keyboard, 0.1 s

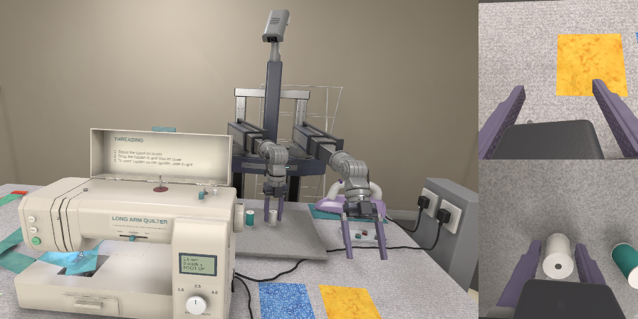R 144 467 909, 0 100 0, -98 0 -19, 40. L 355 417 621, 1 79 -62, -100 0 -2, 80. Camera 1262, 1 26 97, 100 -4 0

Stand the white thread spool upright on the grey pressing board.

R> z15
